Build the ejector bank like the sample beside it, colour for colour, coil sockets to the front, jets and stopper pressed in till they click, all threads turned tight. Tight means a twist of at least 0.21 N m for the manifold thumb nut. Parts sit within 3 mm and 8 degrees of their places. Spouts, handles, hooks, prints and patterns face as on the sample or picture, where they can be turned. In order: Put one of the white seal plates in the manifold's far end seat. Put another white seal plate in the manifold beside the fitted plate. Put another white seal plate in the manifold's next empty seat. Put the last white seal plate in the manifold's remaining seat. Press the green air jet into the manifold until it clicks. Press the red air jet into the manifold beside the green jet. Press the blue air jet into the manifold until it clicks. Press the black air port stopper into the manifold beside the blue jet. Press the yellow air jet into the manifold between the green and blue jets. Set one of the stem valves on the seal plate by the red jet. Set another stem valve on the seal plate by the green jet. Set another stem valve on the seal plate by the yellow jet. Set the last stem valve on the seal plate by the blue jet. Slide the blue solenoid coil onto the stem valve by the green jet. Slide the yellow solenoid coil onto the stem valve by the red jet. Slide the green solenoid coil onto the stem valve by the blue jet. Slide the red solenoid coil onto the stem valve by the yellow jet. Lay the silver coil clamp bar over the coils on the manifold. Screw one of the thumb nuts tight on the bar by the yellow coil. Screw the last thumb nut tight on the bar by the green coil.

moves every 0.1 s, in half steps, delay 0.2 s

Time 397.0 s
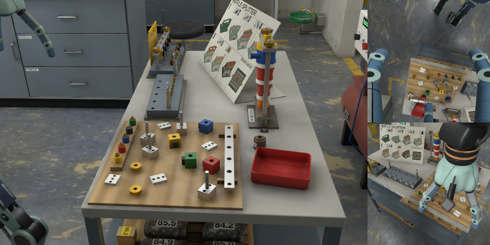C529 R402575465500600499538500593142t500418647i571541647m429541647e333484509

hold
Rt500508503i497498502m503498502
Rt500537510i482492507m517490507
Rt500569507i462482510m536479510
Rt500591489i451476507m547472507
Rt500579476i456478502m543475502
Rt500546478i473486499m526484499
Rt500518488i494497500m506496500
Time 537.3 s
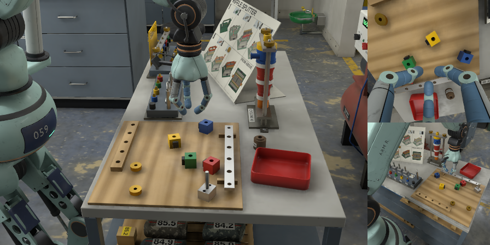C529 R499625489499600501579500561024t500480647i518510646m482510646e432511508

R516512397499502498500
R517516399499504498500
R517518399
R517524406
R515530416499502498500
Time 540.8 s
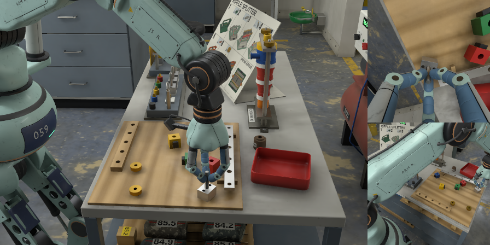C529 R506643443500600500582500557005t500489646i509505645m491505646e442539484

R496472518500498500500
R492460543500494500500t500508496i490494494m511494494
R487452567500490500500i489493493m512494493
R482450583500488500500t500509495i488493493
R480452591501488502500
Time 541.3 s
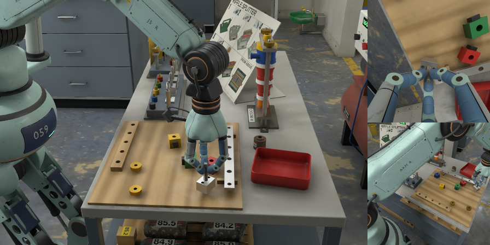C529 R505638447500600500581500559005t500489646i509505646m491505646e441533487

R480456596501486502500
R480458596501486502500
R481460597501486502500
R481460597501486502500
R480462596501486502500
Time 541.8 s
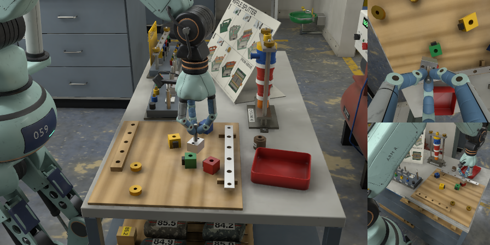C529 R501626472500600499573500568005t500489646i509505646m491505646e434515500

R480462596501486502500
R479462598503486501500
R481462597503486501500
R481464597501486502500
R479466598501486502500
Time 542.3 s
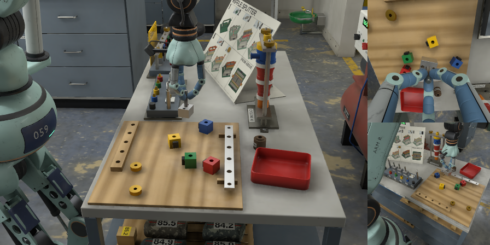C529 R495615498500600499563501577005t500489646i509505646m491505646e425504513

R480468600501486502500
R480472600501486502500
R480482600502486499500
R480492600502484499500
R479504603501484502500
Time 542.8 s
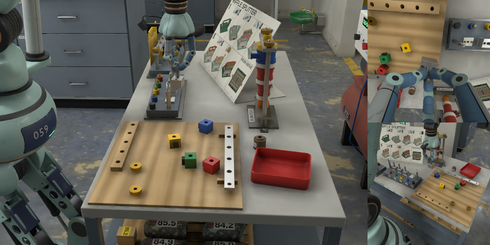C529 R490607526499600499553501585005t500489646i509505646m491505646e418497523

R480522600501486502500
R482546588503488501500i488492493
R486566570503490501500
R489582547
R493584529500496500500
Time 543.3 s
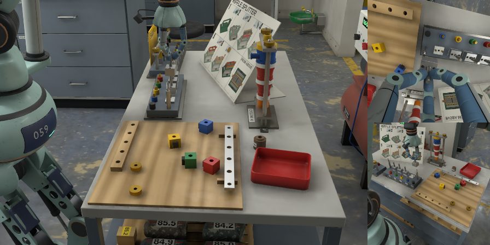C529 R485611552499600499541501591005t500489646i509505646m491505646e418498532

R496566514
R498544505
R500522500
hold
hold
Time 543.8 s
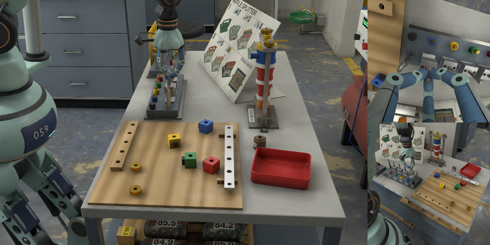C529 R483629560498600499538501593005t500489646i509505646m491505646e427505538

hold
R501502497503500501500
R503508496505498502500
R502510499
R500508500503500501500
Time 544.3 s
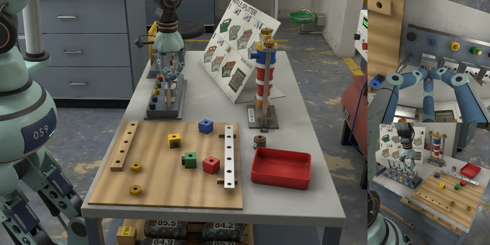C529 R483630560498600500538500593005t500489646i509505646m491505646e428505538

R500510500
R500512500
R500512500t500508496i488491492m512493493
R500510500
R500508500
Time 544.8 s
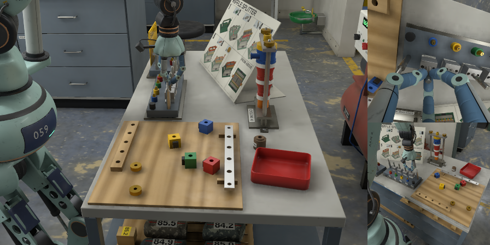C529 R484633559498600503537498593005t500489646i509505646m491505646e430507538

hold
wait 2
Rt500505498i494496496m506497497
Rt500501500i499500500m501500500
Rt500498500i502501500m498501500
Rt500496500i503502500m496502500
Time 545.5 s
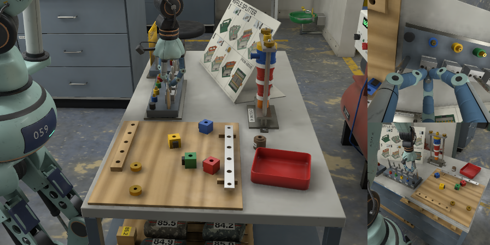C529 R484635559498600503537498593005t500488646i509504646m491504646e431508538

Rt500496499i503502499
hold
Rt500499500i503502500m497502500
Rm498502500
R500492500t500499501i502502501
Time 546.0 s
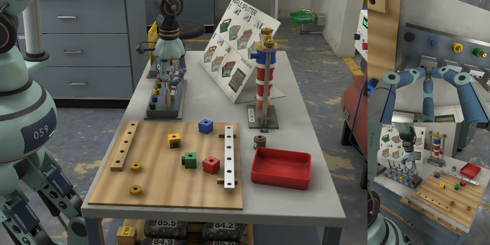C529 R484635559498600503537498593014t500483646i513506646m487506646e431508538

R500476500
R508458489500498500500
R523446467500494500500m499501500
R539456442499488498500t500488500i511506500m489507500
R552480421499484498500t500485500i513508500m487508500
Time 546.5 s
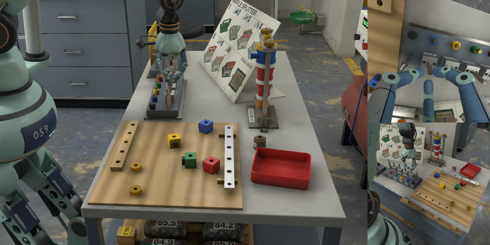C529 R485629558498600503536498593018t500483646i515508646m485508646e428506537

R558504411497482499500
R562516409497482499500
R559528413499482498500
R555540417498482496500i501500500
R549556427498486496500
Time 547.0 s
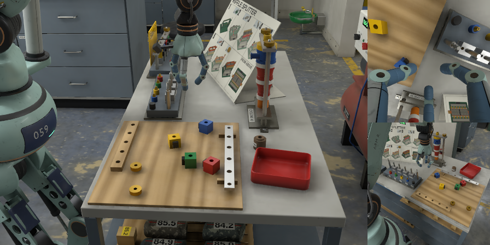C529 R499627536498600501521499598047t500468647i527516646m473516646e432508528

R538570445498490496500
R524572464499492498500
R511556483
R503534496
hold
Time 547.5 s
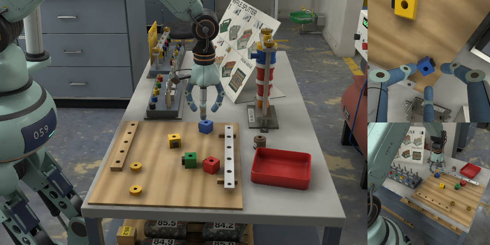C529 R509643520499600501510499599048t500468647i528516646m472516646e444522521

hold
R500500500
hold
R500506500
R501518502
R501526502
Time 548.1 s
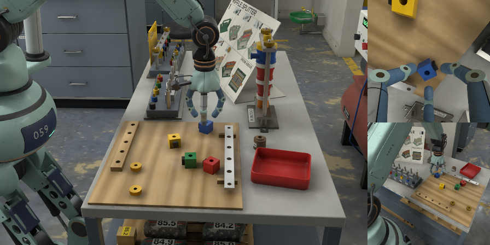C529 R509646520500600500510500599048t500468647i528516646m472516646e446524521

R500528500
R500520500
hold
hold
Rt500506500i495497500m504498500
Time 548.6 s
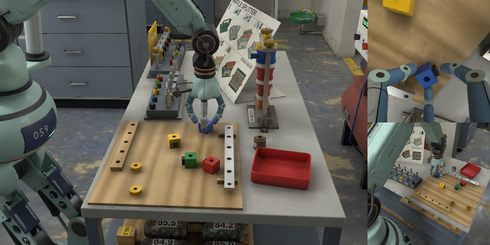C529 R509651520500600500511500599048t500468647i528516646m472516646e448528521

Rt500512500i490494500m510495500
Rt500512500i490494500m510495500
Rt500502500i499499500m502499500
Rt500504498i494497497m505496497
Rt500509495i488493493m512492493
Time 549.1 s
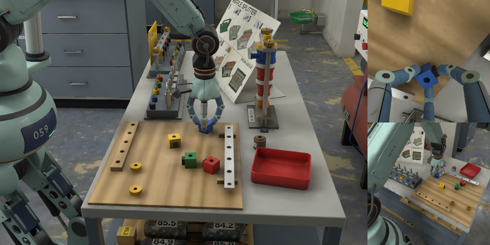C529 R509651520500600500511500599035t500475647i522512647m478514647e448528521

R500502500t500512494i484491492m515490492
Ri486492493
Ri487493494
hold
hold
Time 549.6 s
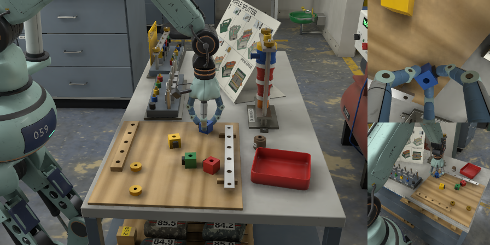C529 R509652520500600500511500599032t500476646i520511646m479513646e448528521

R499484503
R497468506500498500500
R490450524500494500500
R485438543500490500500m513490494
R476438564500486500500
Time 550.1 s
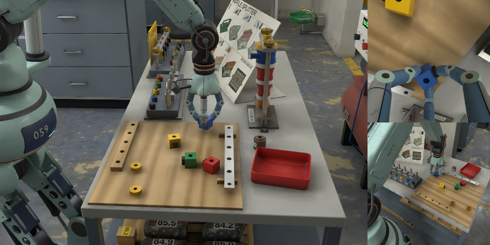C529 R509647521500600500509500600032t500476646i520511646m479513646e447526521

R469446576500482500500
R467454585500480500500
R465458590500478500500
R464464593501478502500
R463470591501478502500
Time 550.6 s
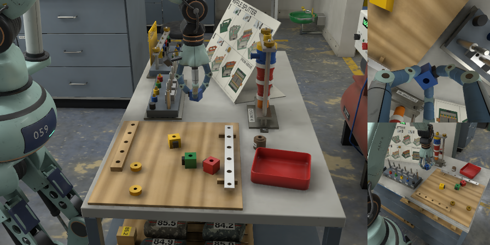C529 R502633541500600500494500600032t500476646i520511645m478513646e438514529

R465472590501478502500
R464474593501478502500m513489493
R464476595500478500500
R463478594500478500500
R465484590503480501500
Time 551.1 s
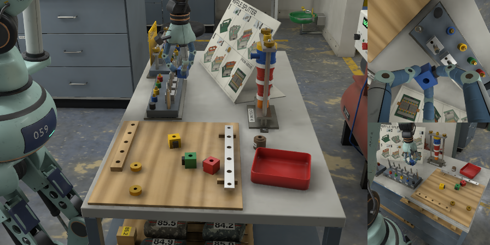C529 R492625566500600500474500596032t500476646i520511645m478512646e430508540

R469492581503482501500
R479502557501486502500
R486510533500492500500
R493510513
hold
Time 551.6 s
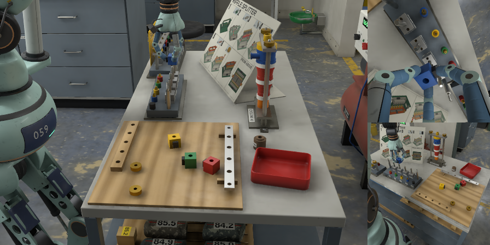C529 R485622586500600500458500591032t500476646i519511645m478512646e427507549

hold
hold
R501506502502496499500i489493495
R502510504502494499500
R501510502499496498500
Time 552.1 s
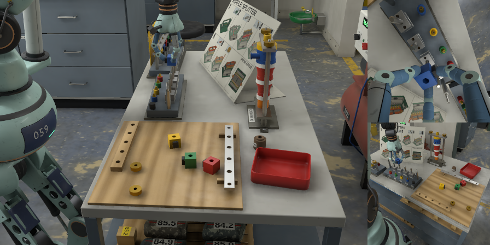C529 R484624587500600500458500591032t500476646i519511645m478512646e427507550

R500508500
R500510500
R500512500
R500518500
R500526500
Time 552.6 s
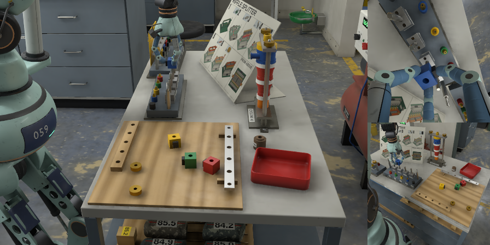C529 R484627587501600500455500589032t500476646i520511645m478512646e428508551

R500530500
R500528500
R500528500
R500528500
R500520500
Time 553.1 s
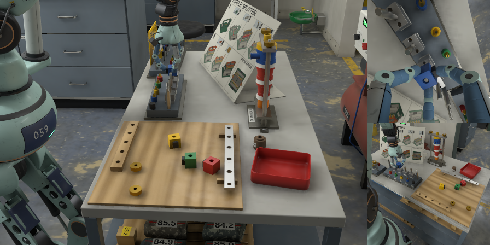C529 R484634587501600500455500590032t500476646i520511645m478512646e430511552

R500510500
hold
R500500500
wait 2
Rt500506498i495496498m507495497
Rt500501500i499500500m501500500
Rt500498500i502501500m498501500
Rt500497500i502501500m498501500
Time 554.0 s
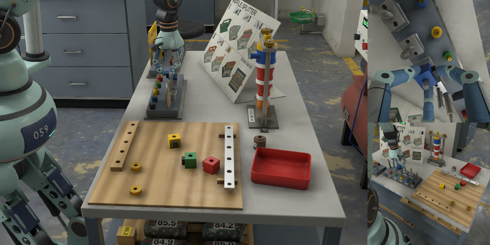C529 R484637587501600500455500589033t500475646i520511646m478513646e432513553

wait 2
R500492500
R500476500i502501500
R500458484500496500500i502502500
R502448453500488500500t500499500i503502500m499501500
R504452425501482502500t500496501i504503501m497502501
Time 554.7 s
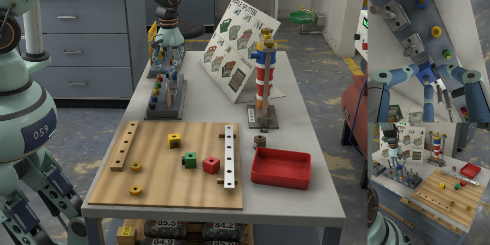C529 R484634587501600500455500589039t500472646i523513646m476514646e431512553

R505466401501478502500
R504480391500476500500t500497500
R505490390498476501500
R504494388498474501500i501500500
R506498387498474501500
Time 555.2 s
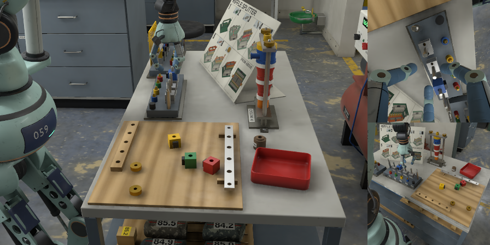C529 R485624564501600501439500579047t500468647i527516647m473515647e426504540

R504502388500474500500
R504504388500474500500
R504510388497474499500
R505516390497474499500
R506526394498474501500
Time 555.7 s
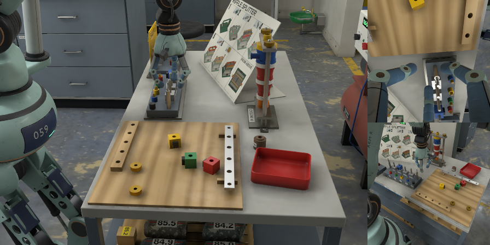C529 R486625533500600501422499563047t500468646i528516647m473515647e424501527

R505536397500476500500
R504552409500480500500
R503568427497484499500
R502570451497488499500
R501554477
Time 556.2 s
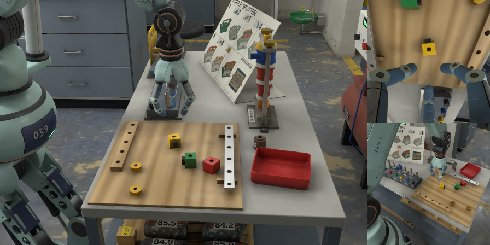C529 R487635506500600501411499545047t500468646i528516647m473515647e429506515

R499532494
R497514499
R498504501
hold
hold
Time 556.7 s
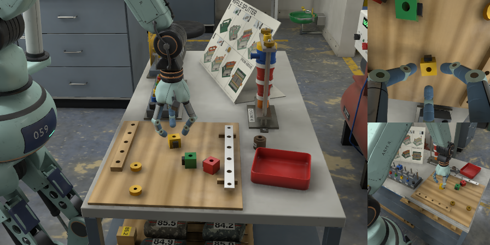C529 R487645501500600500409500541047t500468646i528516647m473515647e435513511

R501512502500498500500
R501522502500496500500
R501526502
R501524502
R500516500
hold
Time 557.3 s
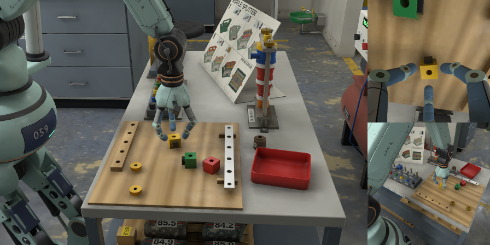C529 R487649501500600500408500540047t500468646i528516647m473515647e437516511

hold
Rt500506500i495497500m506497500
Rt500512500i489494500m511494500
Rt500512500
Rt500501500i497499499m503498499
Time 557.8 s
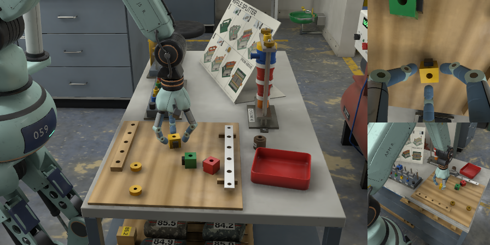C529 R487651501500600500408500540042t500471646i526515647m475514647e438517511

Rt500504497i493495495m505497496
Rt500509495i487490492m510494493
Rt500512494i486489492m512493493
Ri488490494m510495495
Rt500507497i493492496m504498498
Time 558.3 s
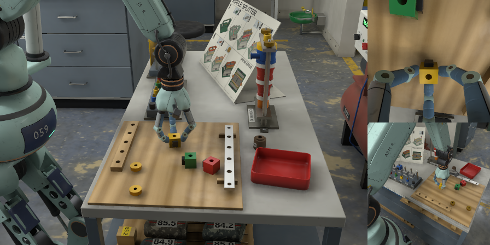C529 R487651501500600500408500540029t500475646i520513646m484509644e438517511

Rm503498499
hold
R500496500
R500484500
R499466503500502500500i493491496
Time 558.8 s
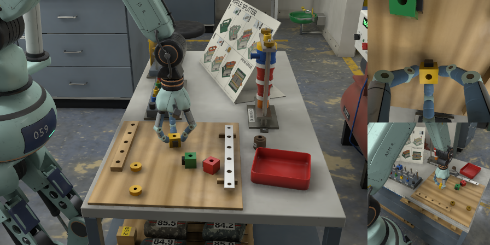C529 R487651501500600500408500540029t500475646i520513646m484509644e438517511

R500440512500506500500
R500418525500512500500
R501412543500520500500t500509496i492490495m506497497
R501420559501530502500t500510496i490489494m507496496
R501436568499534503500t500512496i489488494m508495496
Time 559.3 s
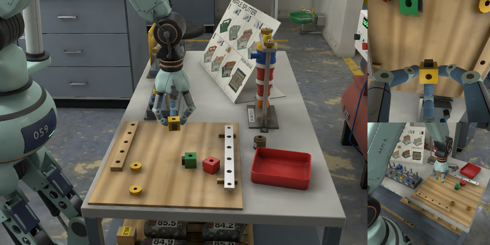C529 R487636505500600500411500546029t500475646i521513646m484509644e432510513

R501452572499536503500
R500464575501538502500
R500472575500538500500t500512495
R499480573500538500500
R499484573501538502500
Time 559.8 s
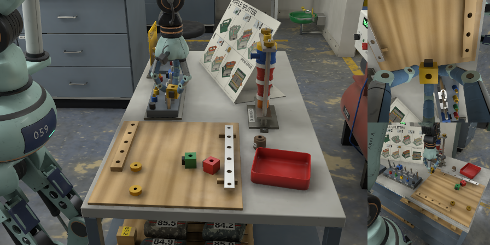C529 R487622524499600500431500572028t500475646i521512646m485508644e424501522

R499488573501538502500
R499492573500538500500
R499494573500538500500i489487494m506495497
R499496573501538502500
R501498572501536502500
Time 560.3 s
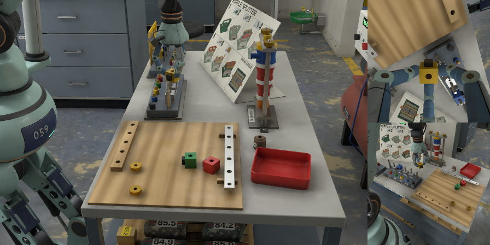C529 R487618544499600500460500592028t500475646i521512646m485508644e422500530

R501500572500536500500
R499500573500538500500
R498500574500538500500
R499500573500538500500
R499500573501538502500
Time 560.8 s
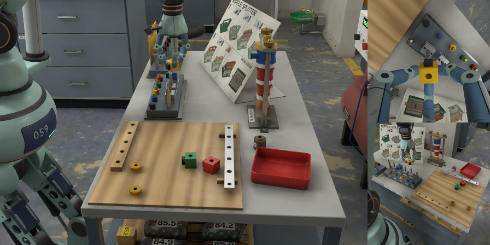C529 R487618564498600500494500600028t500475646i521512646m486508644e424502538

R499502573499538503500
R502502574498538501500
R501504572500536500500i489487493m505495497
R499506573500536500500
R499510569500536500500
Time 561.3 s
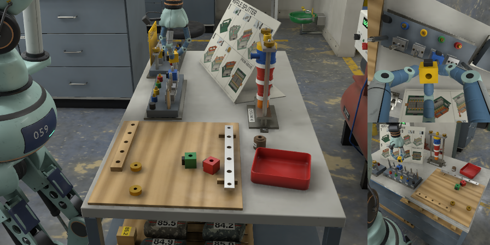C529 R488618584497600499529501596028t500475646i521512646m486508644e427507547

R500514562500532500500
R501516547500524500500
R499516530500516500500t500513494m504496497
R498510513
hold
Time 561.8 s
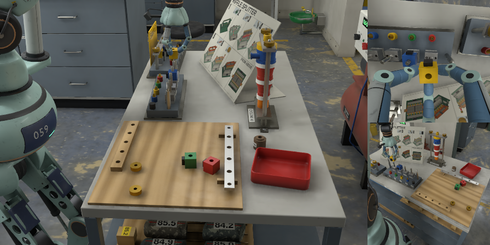C529 R488622600497600500554502584028t500475646i521511646m485508644e430513557

R502500499
hold
hold
R500506500501504502500m503496499
R502510499502508504500
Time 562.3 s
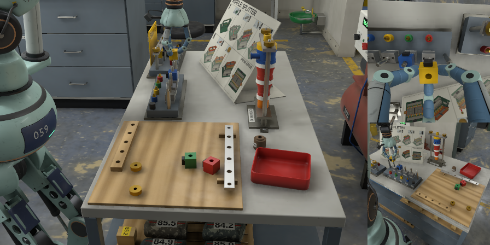C529 R488623601497600500556502583028t500475646i521511646m485508643e430514558

R504512498
R502510499
R500510500
R500512500
R500518500
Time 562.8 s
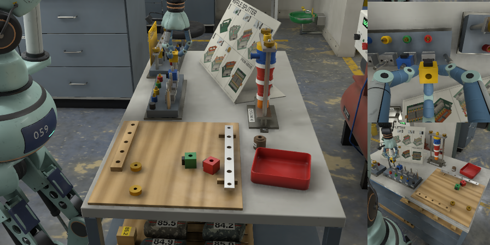C529 R488626601495600501559502581028t500475646i521511646m485508644e432515558

R500524500
R500530500
R500530500
R499528498
R499528498
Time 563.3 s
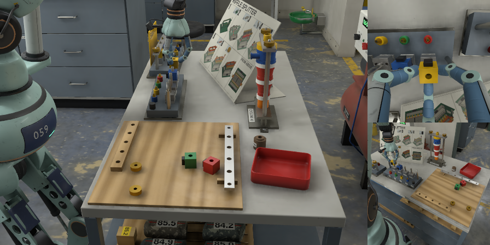C529 R488632601495600501559502581028t500475646i521511646m485508644e434518559

R500520500
R500510500t500511496i491488495m501497499
Rt500509497i493491496m498499500
hold
Rt500510496
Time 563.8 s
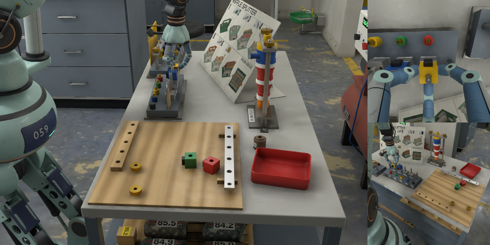C529 R488637601496600501559502581029t500475646i522511646m485508644e436520560

Rm501499500
Rt500508497i494493497
Rt500502499i498497499m501500500
Rt500499500i501500500m499501500
Rt500497500i503501500m497502500
Ri502501500
hold
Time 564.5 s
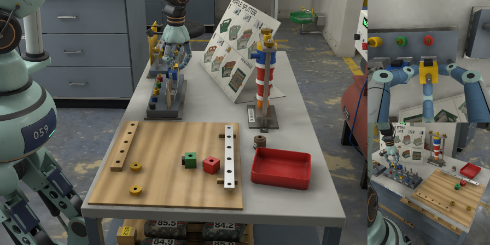C529 R488637601496600501559502581032t500473646i523513646m483508645e436520560

R500498500
R500486500m496503501
R499470498i501501500m495504501
R500448484498504501500t500499501m495504502
R502434462498508501500t500497501i503502500m495504501
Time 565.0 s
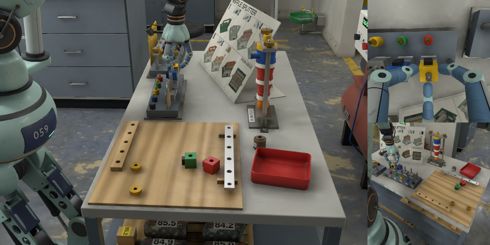C529 R488635601496600501559502581037t500472646i524513646m479510645e435520560

R507442434499514498500t500497501m496503501
R508462411499520498500
R508478398498522501500
R508490395498524501500t500499500m499501500
R509500397497524499500
